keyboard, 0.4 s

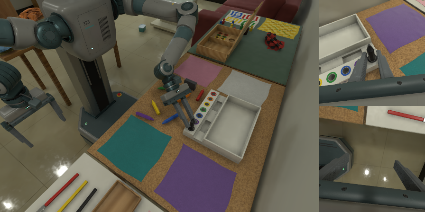R -426 571 372, 0 100 0, -55 0 -83, 128. L 139 641 458, 46 64 -61, -80 0 -61, 27. Base. Camera 711, 0 76 66, 100 0 0

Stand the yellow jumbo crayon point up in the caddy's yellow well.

L> a17 r32 w24
